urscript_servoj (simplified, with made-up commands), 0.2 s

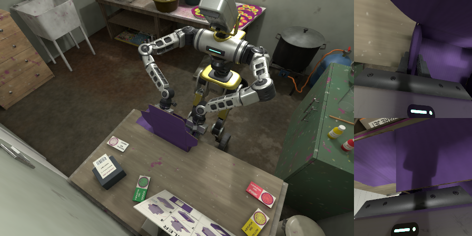R joints 88 30 -114 98 -131 58 -96, 538 -113 41, 54 2 -84, -4 100 0, 2. L joints 101 26 -124 96 -109 53 82, 528 115 64, 41 -1 -91, 3 -100 2, 22. Torso joints 437. Base. Camera 983 377 969, -47 -37 -80, -57 82 -5
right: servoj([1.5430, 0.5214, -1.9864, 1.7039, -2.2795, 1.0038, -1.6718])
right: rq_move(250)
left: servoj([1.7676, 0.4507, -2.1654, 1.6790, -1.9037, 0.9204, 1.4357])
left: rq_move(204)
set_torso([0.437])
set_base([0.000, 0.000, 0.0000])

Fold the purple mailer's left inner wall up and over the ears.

right: servoj([1.5295, 0.5205, -1.9944, 1.7075, -2.3113, 0.9948, -1.6556])
right: rq_move(194)
left: servoj([1.7437, 0.4357, -2.1792, 1.6305, -1.8634, 0.9133, 1.3850])
left: rq_move(227)
set_torso([0.435])
set_base([0.000, 0.000, -0.0002])
